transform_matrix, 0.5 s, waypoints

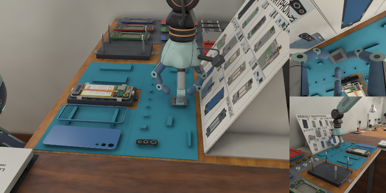R 557 -58 17, 0 0 -100, -83 -56 0, 48, tips 0 -32 133, 28 16 133, -28 16 133. Base. Camera 559 -768 399, -11 87 -47, 99 12 0
matrix: 0.556 -0.831 -0.004 0.557 -0.831 -0.556 0.001 -0.058 -0.003 0.003 -1.000 0.017; gripper: 0.048; thumb: 0.000 -0.032 0.133; index: 0.028 0.016 0.133; middle: -0.028 0.016 0.133
base: 0.000 0.000 0.000

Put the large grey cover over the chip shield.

matrix: 0.556 -0.831 -0.003 0.557 -0.831 -0.556 0.001 -0.058 -0.002 0.002 -1.000 0.005; gripper: 0.049
